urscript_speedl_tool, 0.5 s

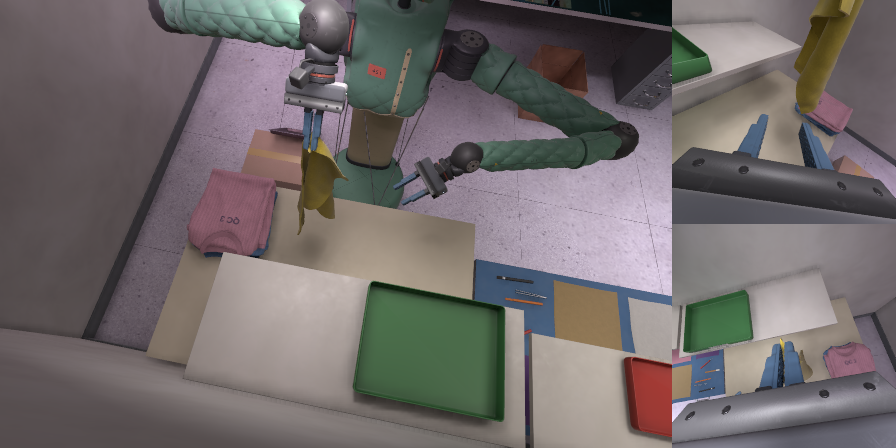R -29 614 425, -12 79 -60, -98 0 19, 4. L 231 952 486, -82 46 -33, -38 0 93, 44. Camera 1434, 3 93 38, 100 -4 0

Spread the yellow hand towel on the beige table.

speedl(in_tool([0.000, 0.000, 0.000, 0.00, 0.00, 0.00]), a=5) # right
rq_move(255) # right
speedl(in_tool([0.000, 0.000, 0.000, 0.00, 0.00, 0.00]), a=5) # left
rq_move(153) # left
